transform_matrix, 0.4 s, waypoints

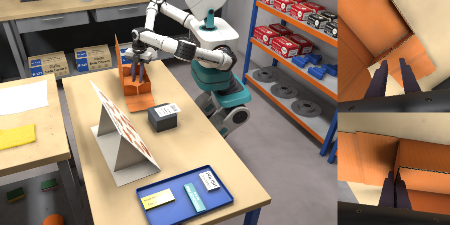R 507 -138 830, 46 3 -89, -2 100 2, 2. L 498 114 917, 12 2 -99, -88 46 -9, 27. Base. Camera 644 1576 1790, -17 -78 -60, -98 22 -1
right matrix: -0.889 -0.019 0.457 0.507 -0.005 1.000 0.030 -0.138 -0.457 0.024 -0.889 0.830; gripper: 0.002
left matrix: -0.459 -0.881 0.116 0.498 -0.885 0.465 0.023 0.114 -0.074 -0.092 -0.993 0.917; gripper: 0.027
base: 0.000 0.000 0.000

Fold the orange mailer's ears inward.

right matrix: -0.890 -0.018 0.456 0.507 0.015 0.998 0.068 -0.140 -0.456 0.067 -0.887 0.830; gripper: 0.000
left matrix: -0.849 -0.470 0.242 0.495 -0.488 0.873 -0.017 0.140 -0.203 -0.132 -0.970 0.920; gripper: 0.008
